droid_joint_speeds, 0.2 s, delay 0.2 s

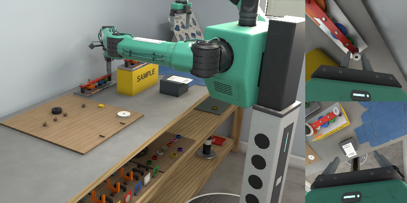R joints 121 34 -92 107 -61 97 -106, 488 -113 1184, 0 0 -100, 0 -100 0, 110. L joints 89 13 -92 49 90 -87 91, 781 119 930, 0 0 -100, 82 -57 0, 35. Torso joints 606. Base. Camera -630 1278 1496, 63 -68 -38, -72 -69 3

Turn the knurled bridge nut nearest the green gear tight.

[-0.02, 0.01, -0.01, 0.03, -0.03, -0.03, 0.01, 0.00, -0.02, 0.00, -0.01, 0.00, 0.00, 0.03, 1.87, 0.68, 0.019, 0.000, 0.000, 0.00]
